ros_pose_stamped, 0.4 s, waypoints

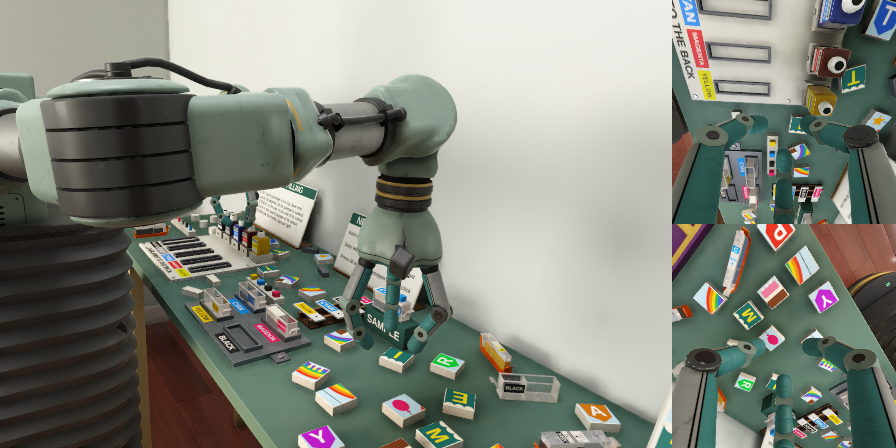R 410 -541 129, 0 0 -100, -34 94 0, 45, tips 0 -30 147, 26 15 147, -26 15 147. L 475 38 116, 4 -8 -100, 83 56 -1, 39, tips 0 28 147, 24 -14 147, -23 -14 146. Base. Camera 64 -918 390, 55 79 -26, 83 -56 5
right_pose: {position: {x: 0.4097, y: -0.5415, z: 0.1294}, orientation: {x: 0.174, y: -0.985, z: 0.000, w: 0.001}}
right_gripper: {position: 0.0448}
right_thumb: {thumb_x: 0.0000, thumb_y: -0.0305, thumb_z: 0.1467}
right_index: {index_x: 0.0263, index_y: 0.0151, index_z: 0.1466}
right_middle: {middle_x: -0.0265, middle_y: 0.0150, middle_z: 0.1470}
left_pose: {position: {x: 0.4746, y: 0.0376, z: 0.1163}, orientation: {x: 0.469, y: 0.882, z: -0.025, w: 0.034}}
left_gripper: {position: 0.0385}
left_thumb: {thumb_x: 0.0000, thumb_y: 0.0275, thumb_z: 0.1467}
left_index: {index_x: 0.0235, index_y: -0.0138, index_z: 0.1469}
left_middle: {middle_x: -0.0234, middle_y: -0.0136, middle_z: 0.1463}
base: {forward: 0.0000, left: 0.0000, turn_left: 0.000}

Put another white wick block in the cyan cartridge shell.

right_pose: {position: {x: 0.4096, y: -0.5413, z: 0.1290}, orientation: {x: 0.174, y: -0.985, z: 0.001, w: 0.001}}
right_gripper: {position: 0.0445}
right_thumb: {thumb_x: 0.0000, thumb_y: -0.0306, thumb_z: 0.1467}
right_index: {index_x: 0.0260, index_y: 0.0153, index_z: 0.1467}
right_middle: {middle_x: -0.0260, middle_y: 0.0151, middle_z: 0.1470}
left_pose: {position: {x: 0.5269, y: 0.1716, z: 0.1153}, orientation: {x: 0.251, y: 0.967, z: -0.016, w: 0.033}}
left_gripper: {position: 0.0388}
left_thumb: {thumb_x: 0.0000, thumb_y: 0.0281, thumb_z: 0.1467}
left_index: {index_x: 0.0236, index_y: -0.0139, index_z: 0.1469}
left_middle: {middle_x: -0.0230, middle_y: -0.0133, middle_z: 0.1463}
base: {forward: -0.0001, left: -0.0001, turn_left: 0.000}
